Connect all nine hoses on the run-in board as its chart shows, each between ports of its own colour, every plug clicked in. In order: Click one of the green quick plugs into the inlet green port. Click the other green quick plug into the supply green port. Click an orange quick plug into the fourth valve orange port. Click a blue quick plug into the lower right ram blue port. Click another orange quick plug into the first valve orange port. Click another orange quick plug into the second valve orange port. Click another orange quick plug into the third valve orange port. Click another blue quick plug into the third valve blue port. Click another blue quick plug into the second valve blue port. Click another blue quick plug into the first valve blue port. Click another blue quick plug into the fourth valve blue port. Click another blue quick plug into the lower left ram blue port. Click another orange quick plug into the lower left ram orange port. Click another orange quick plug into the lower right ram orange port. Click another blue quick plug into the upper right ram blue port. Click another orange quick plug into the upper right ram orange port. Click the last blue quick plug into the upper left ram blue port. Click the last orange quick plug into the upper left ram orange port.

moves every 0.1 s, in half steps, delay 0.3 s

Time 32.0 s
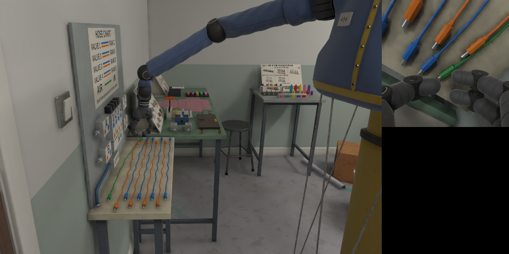C518 R431641640487599506416493447013t500482659i515517660m485517660e540496639

R500500487504538505500
R502500490503540503500
R501500489503540503500
R501500489504538505500e463534448
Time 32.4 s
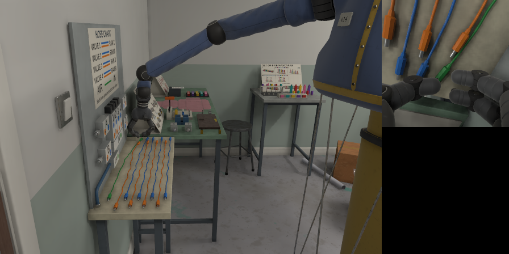C518 R430641639487599511405490470013t500482659i515517660m485517660e540498638

R501502489504536505500
R500498490503530503500
R502500493501520502500
R505500496501510502500
